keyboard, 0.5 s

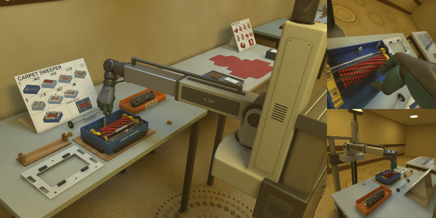R -210 795 1398, 2 98 21, -18 20 -96, 22, tips 15 29 122, 23 66 123, 6 66 123, -8 31 78, -18 32 71. Base. Camera 912, 4 48 88, 100 -8 0

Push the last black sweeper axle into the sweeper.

> a40 r1 w41 k3 e38 j1
